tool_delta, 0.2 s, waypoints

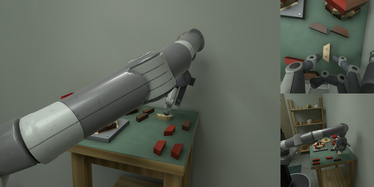R 123 282 860, -25 97 7, 28 0 96, 36, tips 0 -33 176, 30 126 155, 0 27 181, -30 -25 119. Camera 336, 0 25 97, 100 -1 0

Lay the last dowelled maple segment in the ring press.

R495500510500500500497t500500500i500500501m500496498r500500500
